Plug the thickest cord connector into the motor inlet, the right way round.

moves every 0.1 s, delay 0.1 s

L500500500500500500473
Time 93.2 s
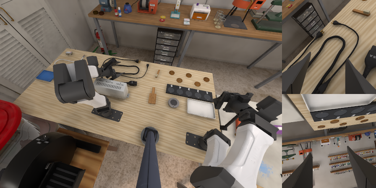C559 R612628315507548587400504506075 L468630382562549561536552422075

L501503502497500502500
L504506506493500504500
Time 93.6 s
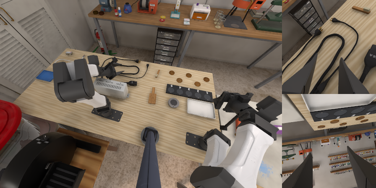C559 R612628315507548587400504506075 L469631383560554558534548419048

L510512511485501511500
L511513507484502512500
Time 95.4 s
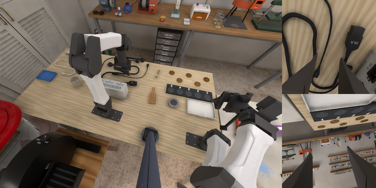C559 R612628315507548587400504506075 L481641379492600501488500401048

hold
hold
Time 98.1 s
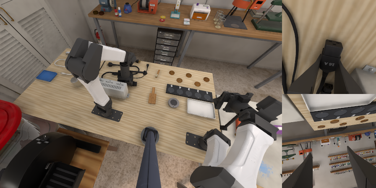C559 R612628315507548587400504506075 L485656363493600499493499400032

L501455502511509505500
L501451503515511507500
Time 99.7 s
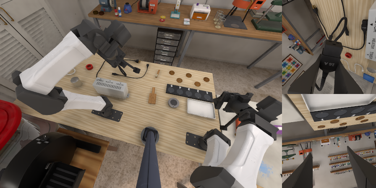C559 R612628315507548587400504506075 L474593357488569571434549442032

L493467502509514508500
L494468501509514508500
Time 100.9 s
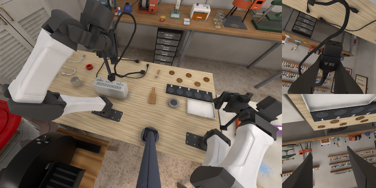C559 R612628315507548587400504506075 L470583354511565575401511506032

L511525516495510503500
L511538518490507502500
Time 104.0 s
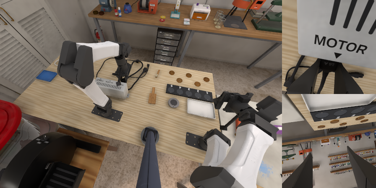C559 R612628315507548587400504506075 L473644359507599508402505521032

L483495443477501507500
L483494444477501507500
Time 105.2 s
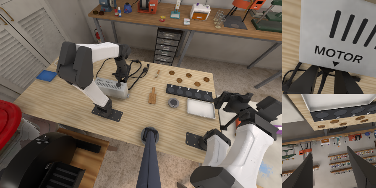C559 R612628315507548587400504506075 L471645355504600504402503518032

L460463369440511513500
L459463370439510514500
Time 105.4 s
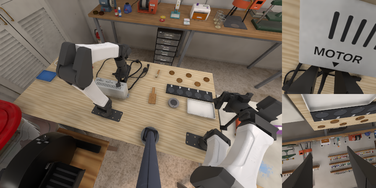C559 R612628315507548587400504506075 L471645355505600504402504521032

L459463370439501517500
L459463369439492520500
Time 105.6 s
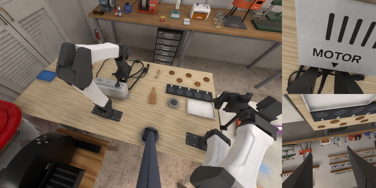C559 R612628315507548587400504506075 L472645355506600504404505526032

L460463370440488521500
L461464369440489519500
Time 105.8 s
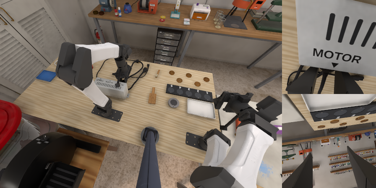C559 R612628315507548587400504506075 L471645355505600505403504522032

L462463369439498516500
L461463368439508514500
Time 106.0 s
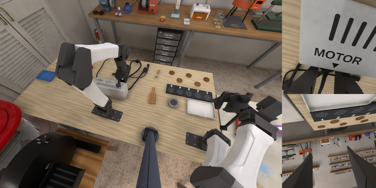C559 R612628315507548587400504506075 L471645354504600505401503517032

L460463368439512513500
L459463369439510514500
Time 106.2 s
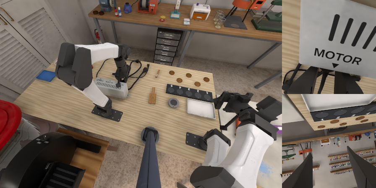C559 R612628315507548587400504506075 L471645354505600504402504521032

L458463370439500517500
L459464369439493519500
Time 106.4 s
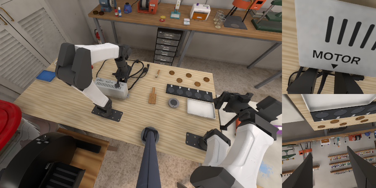C559 R612628315507548587400504506075 L471645354506600505403504526032

L460464370440489520500
L462464371440490519500
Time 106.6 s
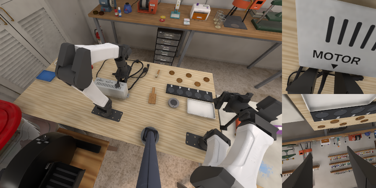C559 R612628315507548587400504506075 L471645354505600504403504523032

L462465370440499516500
L461465369439507514500
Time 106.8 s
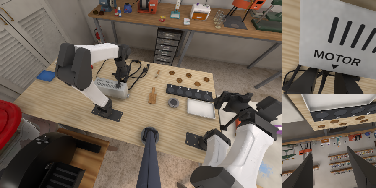C559 R612628315507548587400504506075 L471645354504600505402503518032

L460464370439511513500
L458464370439510514500
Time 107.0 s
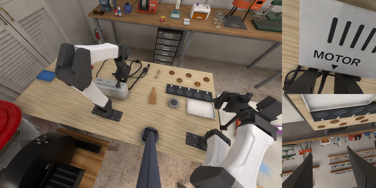C559 R612628315507548587400504506075 L471645354505600504402504521032

L459465372440501517500
L460465373441493519500
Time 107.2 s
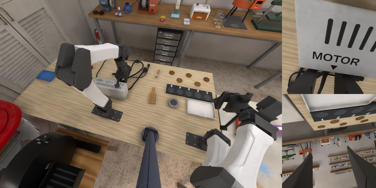C559 R612628315507548587400504506075 L471645353506600504403504526032

L461465373441489520500
L462466374442489519500
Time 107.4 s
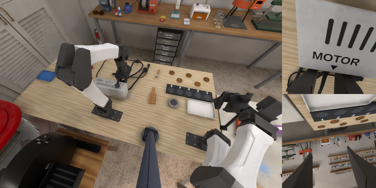C559 R612628315507548587400504506075 L471645354505600504403504523032

L464470380444497516500
L466474388449502513500
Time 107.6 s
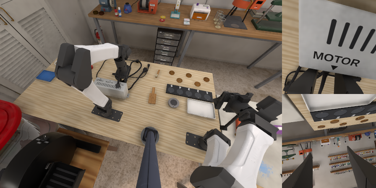C559 R612628315507548587400504506075 L471644354504600505402503520032

L470477402455503511500
L474479417462502509500
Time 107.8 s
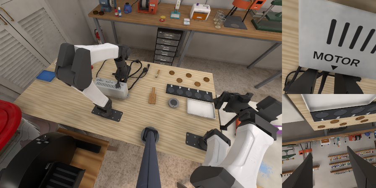C559 R612628315507548587400504506075 L471644354505600505402504521032

L479481432468502507500
L484483447475502505500
L490485462482502503500
L495487477489502501500
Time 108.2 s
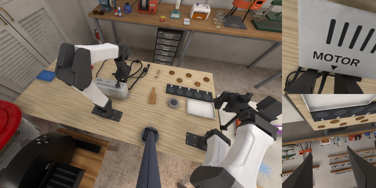C559 R612628315507548587400504506075 L471644355505600506402504521032

L501489492496502499500
L507491508502502497500
L511492523509501495500
L515493534515501493500
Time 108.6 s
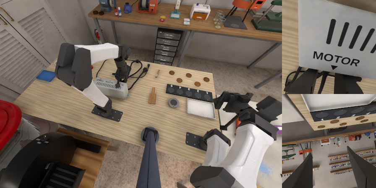C559 R612628315507548587400504506075 L472644356506600506402504521032

L516493536516501493500
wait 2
L510496518509501495500
L504499503503501497516
L503499501502501498500
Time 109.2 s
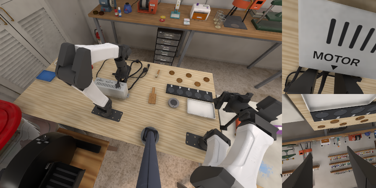C559 R612628315507548587400504506075 L472645356506600506402504522032

L503499500
hold
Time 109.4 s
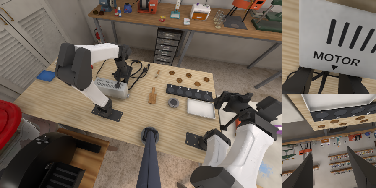C559 R612628315507548587400504506075 L472644355506600506402505522048

L502498501
L502491503
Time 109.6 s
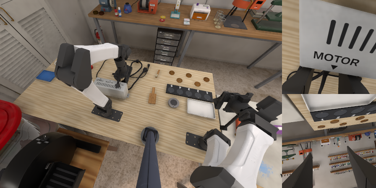C559 R612628315507548587400504506075 L472644355506600507403505522048

L501480505503501499500
L502469507508501496500
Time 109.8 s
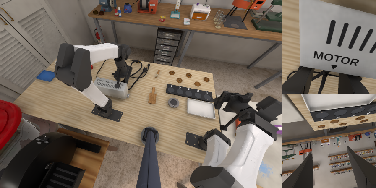C559 R612628315507548587400504506075 L472644355506600507402505522048

L503464508514500493500
L502464507517500492500
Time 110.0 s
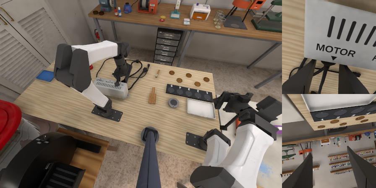C559 R612628315507548587400504506075 L472639356508599510403505522048

L502467505517500492500
L502467505517500492500
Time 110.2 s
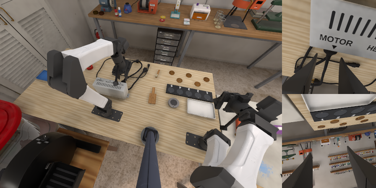C559 R612628315507548587400504506075 L472632357513597521403508523048

L502467507518500491500
L502467507518500491500
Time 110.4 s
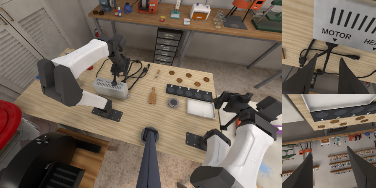C559 R612628315507548587400504506075 L472627358517594531403510524048

L503467508518500491500
L503472506515500493500
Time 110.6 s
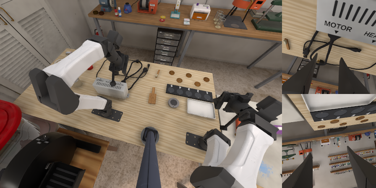C559 R612628315507548587400504506075 L473621359522589541404513524048

L502478505512500494500
L501485504508500496500
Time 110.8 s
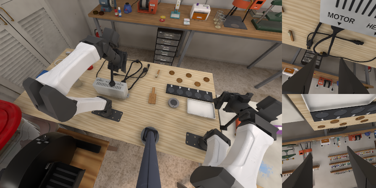C559 R612628315507548587400504506075 L473616359526583549404515526048

hold
hold
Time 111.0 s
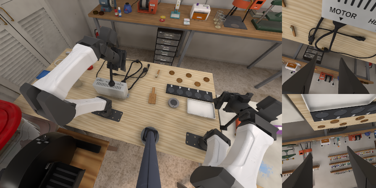C559 R612628315507548587400504506075 L473614360528580553405516526048

L502495503
hold
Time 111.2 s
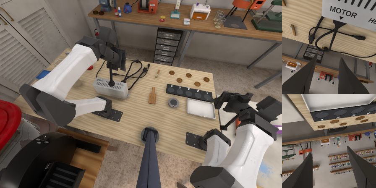C559 R612628315507548587400504506075 L473614360528580553405516526048

hold
hold
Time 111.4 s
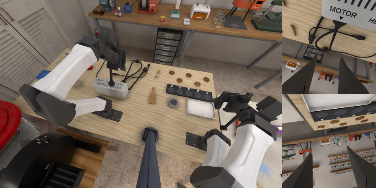C559 R612628315507548587400504506075 L473614360528580553405516526048

hold
hold
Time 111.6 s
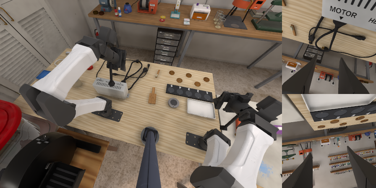C559 R612628315507548587400504506075 L473614360528580553405516526048

hold
hold
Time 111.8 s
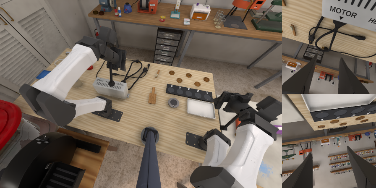C559 R612628315507548587400504506075 L473614360528580553405516526048

done
